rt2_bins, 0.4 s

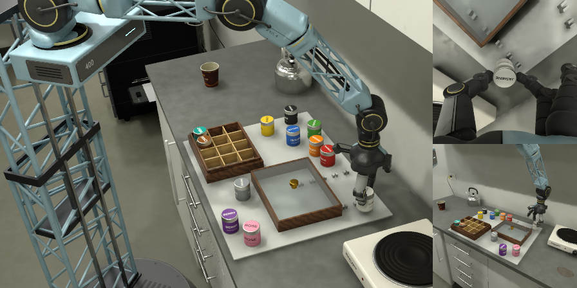R 851 215 85, 0 4 -100, 10 99 4, 44, tips 0 -35 176, 30 115 165, 0 32 178, -30 115 164. Base. Camera 1079 -1110 1204, -39 72 -57, 91 41 -10

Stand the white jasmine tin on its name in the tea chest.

0 103 132 173 128 128 128 206 128 128 128 128 120 133 128 128 128 128 121 133 128 128 128
